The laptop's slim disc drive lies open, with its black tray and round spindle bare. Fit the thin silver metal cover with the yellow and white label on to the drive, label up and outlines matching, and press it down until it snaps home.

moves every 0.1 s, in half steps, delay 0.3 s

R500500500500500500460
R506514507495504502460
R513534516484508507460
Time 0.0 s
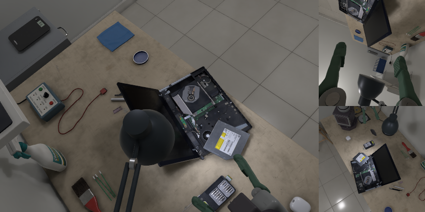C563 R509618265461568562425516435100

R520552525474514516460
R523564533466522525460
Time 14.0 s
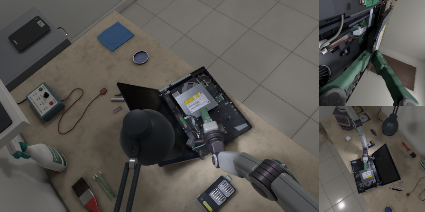C563 R508702340482534592494406533000

R497442514
R497452514500496500500
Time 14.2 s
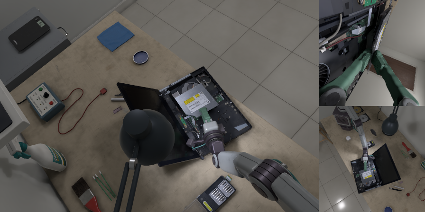C563 R508699340482534592493406533000

R498468510500492500500
R500484506
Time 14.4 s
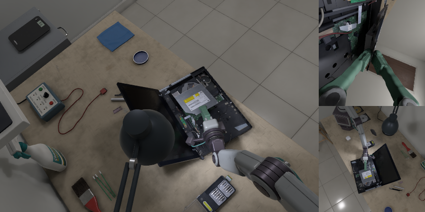C563 R508694341482534592493406534000

hold
R500500500502500501500
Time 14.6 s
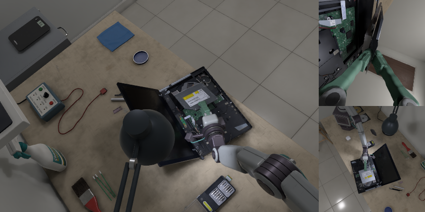C563 R508690342480534592493406534000

hold
hold
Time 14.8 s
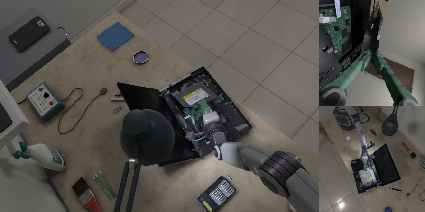C563 R508689343479535591492406534000

R501506498506500500500
R500512496513500501500
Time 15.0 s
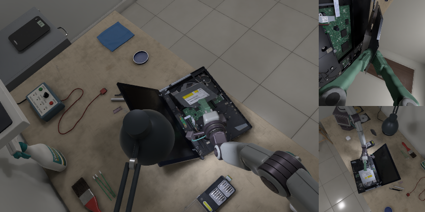C563 R508689343479534592492406533000

R500516494517500500500
R500516494517500500500
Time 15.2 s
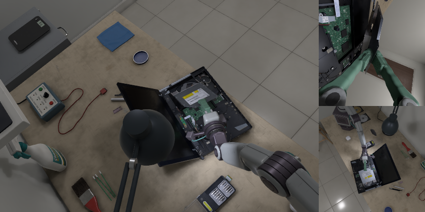C563 R508689343479533592492406533000

R500518494515500500500
R500518496514500501500
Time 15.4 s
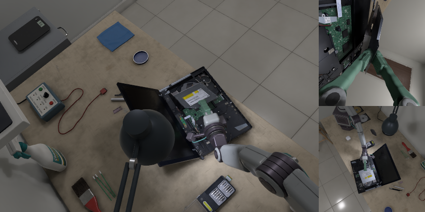C563 R508690342479529593492404528000

R501518496514500501500
R501516496514500501500
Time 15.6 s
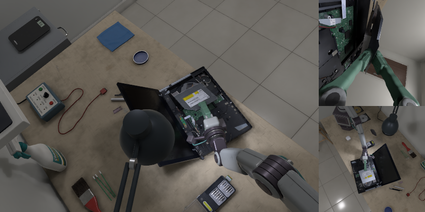C563 R508692342479523595492403521000

R499510497509500499500
hold
